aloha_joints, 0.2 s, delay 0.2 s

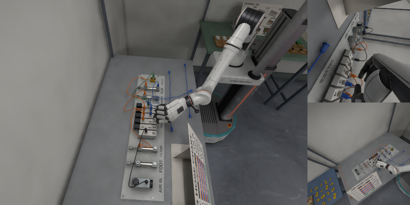R joints -55 46 98 70 -50 -87, 631 493 113, 80 -34 -50, 42 91 5, 9, tips 24 45 154, 25 89 157, 9 61 104, -14 56 92, -31 56 83. Torso joints 558. Base. Camera 667 1008 903, -2 -60 -80, -100 -4 6
[-0.957, 0.800, 1.713, 1.218, -0.880, -1.523, 0.07, 0.024, 0.045, 0.154, 0.025, 0.089, 0.157, 0.009, 0.061, 0.104, -0.014, 0.056, 0.092, -0.031, 0.056, 0.083, 0.558, 0.000, 0.000, 0.000]

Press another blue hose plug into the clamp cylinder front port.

[-0.909, 0.714, 1.805, 0.940, -0.915, -1.290, 0.19, 0.023, 0.033, 0.155, 0.024, 0.099, 0.156, 0.009, 0.062, 0.105, -0.014, 0.057, 0.094, -0.030, 0.055, 0.085, 0.558, 0.000, 0.000, 0.000]
